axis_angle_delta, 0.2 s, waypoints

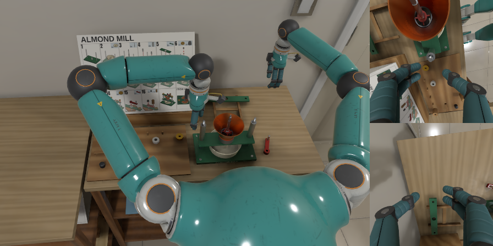R 646 -253 126, 0 0 -100, -100 6 0, 46, tips 0 -32 146, 12 31 147, -12 30 147. L 410 95 178, 4 0 -100, -95 31 -4, 42, tips 0 31 146, 12 -29 147, -12 -29 147. Base. Camera -191 206 890, 63 -8 -77, -9 -100 2

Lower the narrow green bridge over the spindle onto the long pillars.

right position: 0.2 5.2 0.1; rotation: 0.00 0.44 0.90 0.2; gripper: 4.6; thumb: 0.0 -0.1 0.0; index: 0.0 0.1 0.0; middle: 0.0 0.0 0.0
left position: 1.1 4.5 -1.2; rotation: 0.01 0.15 0.99 4.6; gripper: 4.3; thumb: 0.0 0.0 0.0; index: 0.0 0.0 0.0; middle: 0.0 0.0 0.0
base: 0.0 0.0 0.0
